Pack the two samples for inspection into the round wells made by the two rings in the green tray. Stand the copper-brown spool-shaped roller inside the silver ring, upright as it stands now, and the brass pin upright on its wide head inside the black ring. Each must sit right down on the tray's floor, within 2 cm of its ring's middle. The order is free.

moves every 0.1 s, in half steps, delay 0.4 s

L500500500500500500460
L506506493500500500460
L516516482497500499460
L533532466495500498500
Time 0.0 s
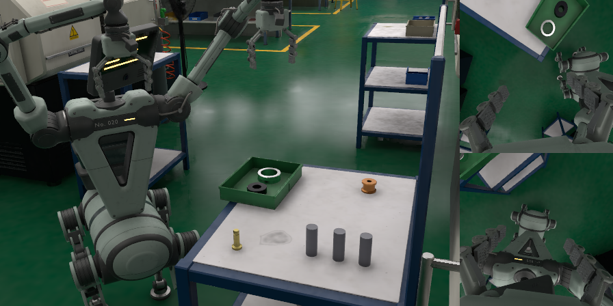C523 R424598589500600500408500461116e342558583 L528590621500600500408500461116e500569691

L551548451495500498500
L559556441492500497460
L560558438489500496461
L560558438489500494500
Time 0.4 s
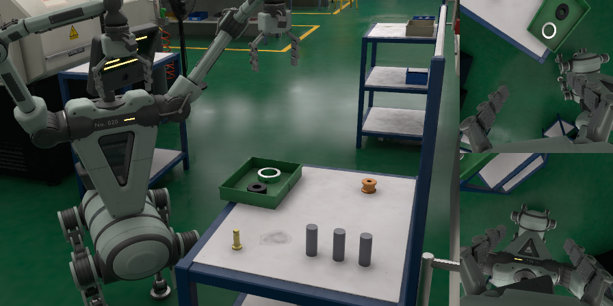C523 R424598589500600500408500461116e342558583 L532594617501600498408500461110e503570689

L562558437489500494500
L562558437489500494500
L562558437487500495500
L561556436486500493500
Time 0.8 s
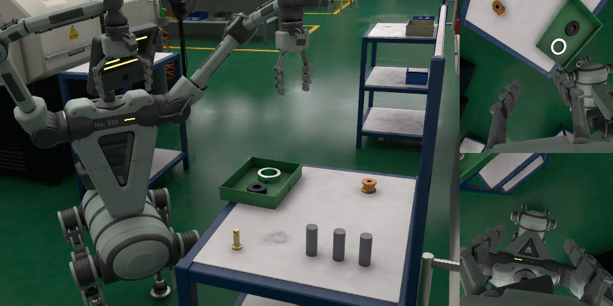C523 R424598589500600500408500461116e342558583 L545607604503600492408500461059e509574681

L562556437486500493500e518520461
L562558437486500493500
L562558437487500495500
L562558437489500494500
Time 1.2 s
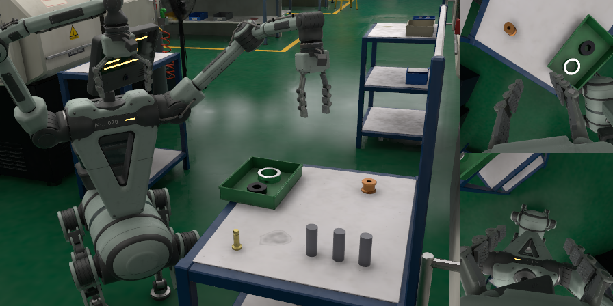C523 R424598589500600500408500461116e342558583 L559620590506599484408500461059e515579672

L561558436489500494500
L559556436489500494500
L558556439489500494500
L549548448
